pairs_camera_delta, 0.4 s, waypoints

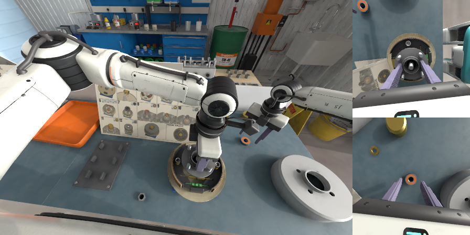R 358 91 573, 0 68 73, 69 53 -49, 64. L 79 139 409, 0 68 73, -11 73 -68, 64. Base. Head 6 47. Camera 537, 0 -68 -73

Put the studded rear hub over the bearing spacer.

R: position x=+0 y=+0 z=+0 | L: position x=+0 y=+4 z=+4 rotation rx=+0.0 ry=+0.0 rz=+0.0 grip=-10
